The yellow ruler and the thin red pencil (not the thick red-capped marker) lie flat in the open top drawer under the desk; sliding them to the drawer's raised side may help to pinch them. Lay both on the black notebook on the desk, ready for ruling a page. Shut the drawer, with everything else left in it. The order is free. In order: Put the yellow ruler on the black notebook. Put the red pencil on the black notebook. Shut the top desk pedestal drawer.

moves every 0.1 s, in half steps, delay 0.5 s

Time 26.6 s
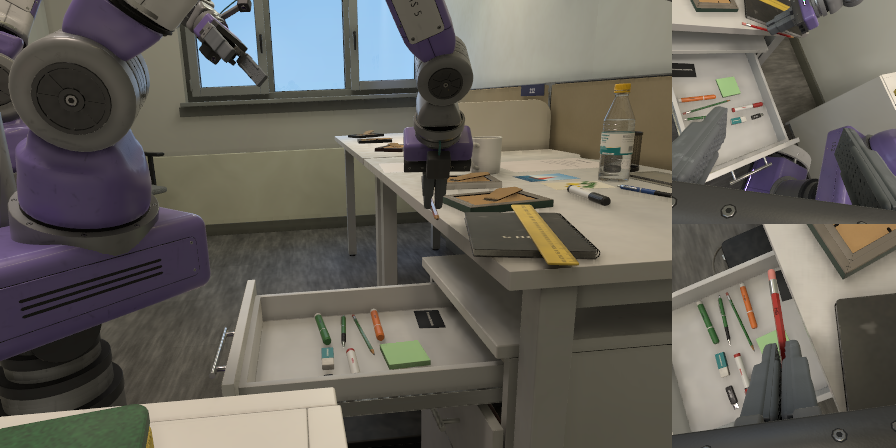C515 R543543441505585552599501489006e498441377 L459486495556559441459459419094e378428478

R506528497
R502516500
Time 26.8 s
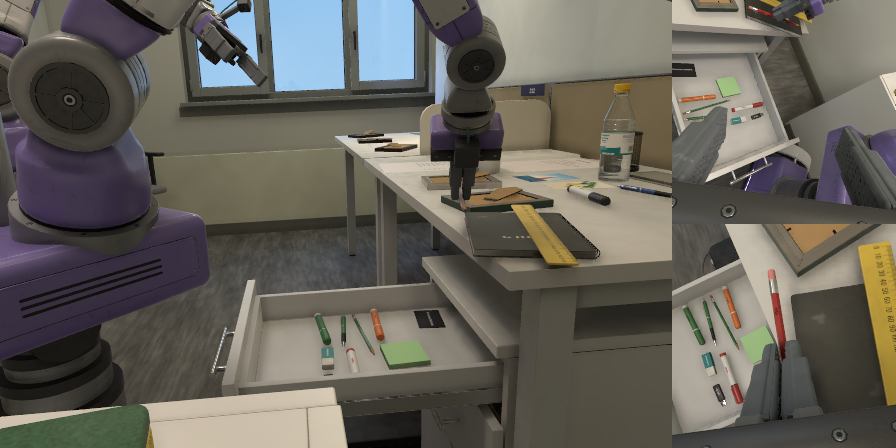C515 R552540435508585552599500484006e499441375 L459487495556559441459459419094e378428478

R500506500
hold
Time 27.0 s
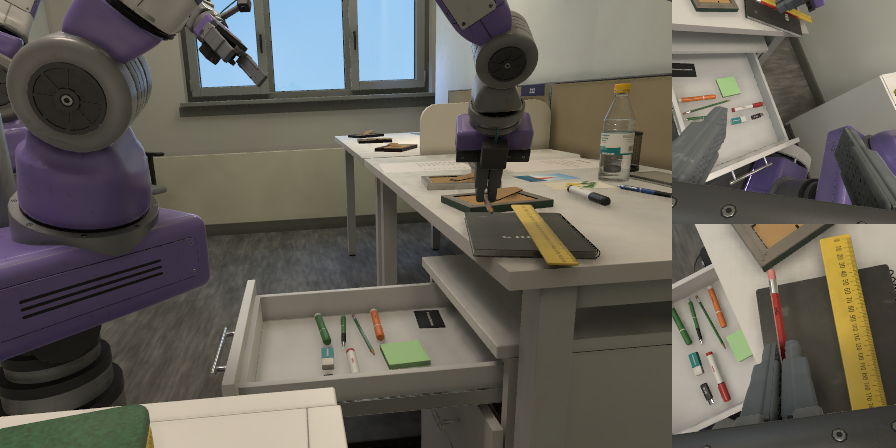C515 R561542430509585552598501481006e503447375 L460486495556559442459459419094e378428478

hold
hold
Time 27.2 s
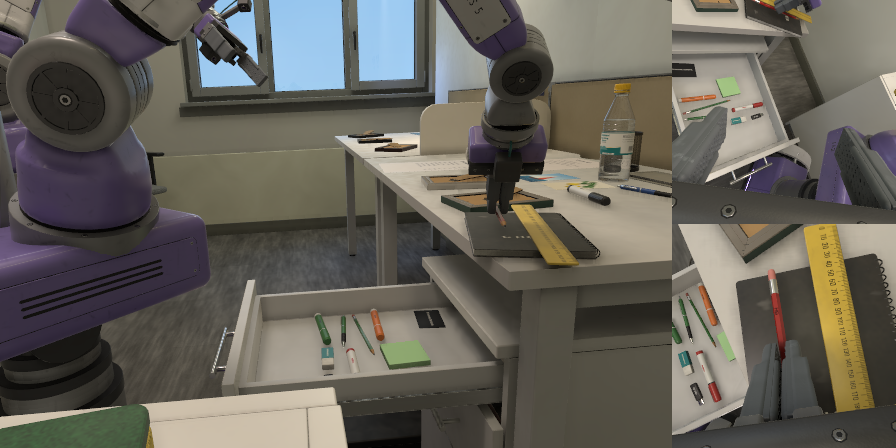C515 R563545429509585552598501481006e504448374 L460486495556559442459459419094e378428478

R500506500
R500512500500500500516
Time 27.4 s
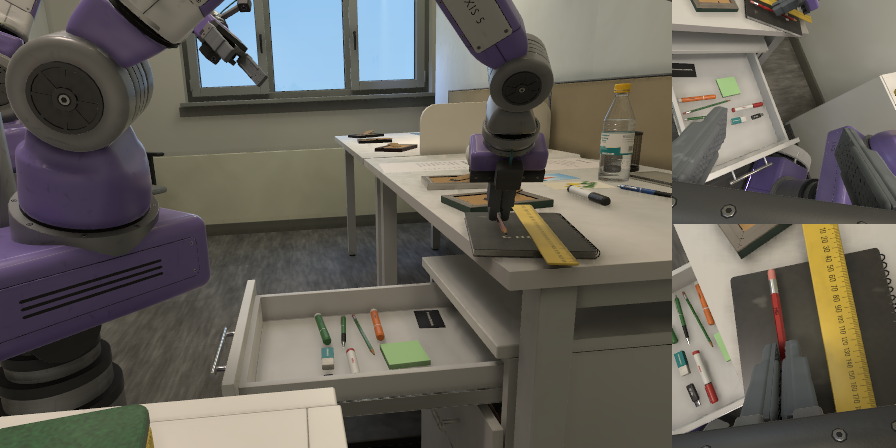C515 R563547429509585552598500481006e505449374 L460486495556559442459459419094e378428478

hold
hold
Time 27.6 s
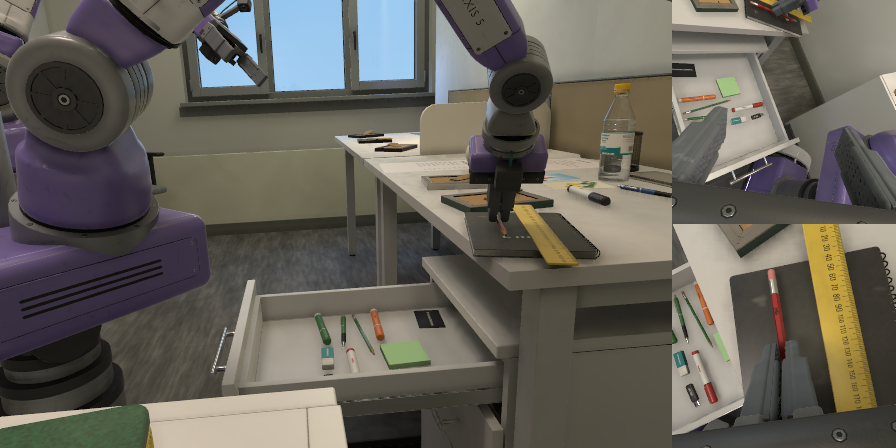C515 R563548429510585552598500481006e505449374 L459486495556559442459459419094e378428478

hold
hold
hold
